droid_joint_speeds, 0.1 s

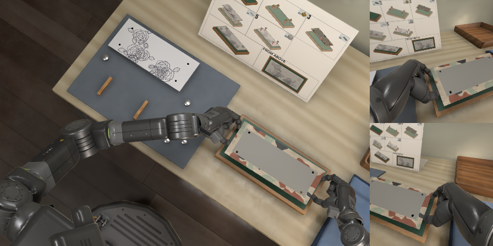R joints 57 66 -60 72 115 -46 -4, 557 -397 70, -1 57 -82, 100 2 0, 30, tips 13 16 124, 15 78 125, 6 43 69, -10 41 61, -21 40 55. L joints 48 7 -50 90 25 -67 68, 548 -100 72, 0 -56 -83, -100 -2 1, 27, tips 14 -18 124, 15 -76 125, 7 -44 69, -10 -40 61, -21 -40 55. Torso joints 269. Base. Camera 165 -166 1498, 22 14 -97, 57 -82 1

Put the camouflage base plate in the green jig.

[-0.04, -0.03, 0.01, -0.05, 0.03, 0.01, -0.06, 0.65, 0.002, -0.009, 0.005, 0.000, 0.000, 0.000, 0.002, 0.000, 0.010, 0.000, 0.000, 0.000, 0.000, 0.000, 0.000, -0.02, -0.01, -0.01, -0.03, -0.02, 0.03, 0.00, 0.67, -0.001, 0.014, 0.000, -0.005, -0.012, 0.000, 0.000, 0.000, 0.000, 0.000, 0.000, 0.000, -0.005, -0.004, 0.009, 0.000, 0.000, 0.000, 0.00]
